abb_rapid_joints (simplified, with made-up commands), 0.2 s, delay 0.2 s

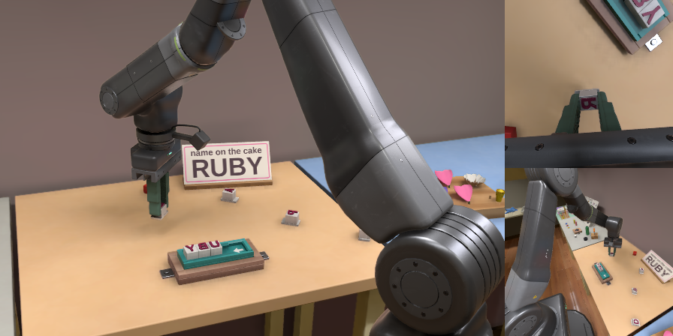R joints -33 47 76 0 56 -22, 560 252 72, 0 0 -100, -83 56 0, 22. Torso joints 479. Base. Camera -435 397 587, 87 -28 -40, -30 -95 3
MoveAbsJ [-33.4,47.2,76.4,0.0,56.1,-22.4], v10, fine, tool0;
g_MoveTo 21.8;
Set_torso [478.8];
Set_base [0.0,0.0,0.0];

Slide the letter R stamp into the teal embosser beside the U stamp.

MoveAbsJ [-31.3,38.3,88.2,0.3,53.7,-41.4], v300, fine, tool0;
g_MoveTo 0.4;
Set_base [-0.1,0.0,0.0];
